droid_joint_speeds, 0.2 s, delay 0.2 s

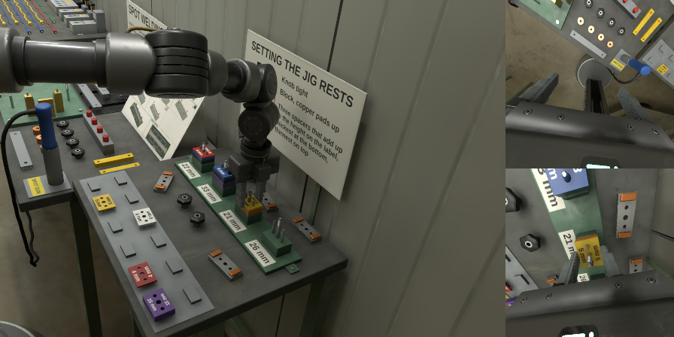R joints 94 47 -123 61 -65 17 37, 573 -534 65, 0 0 -100, 94 -34 0, 39. L joints 127 28 -88 136 -78 36 -157, 352 160 349, 0 0 -100, 0 -100 0, 110. Torso joints 785. Base. Camera -126 -1008 683, 70 48 -53, 61 -79 10

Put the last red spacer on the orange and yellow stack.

[0.02, 0.00, 0.00, 0.00, -0.02, 0.01, -0.01, 0.54, 0.00, 0.00, 0.00, 0.00, 0.00, 0.00, 0.00, 0.00, 0.000, 0.000, 0.000, 0.00]
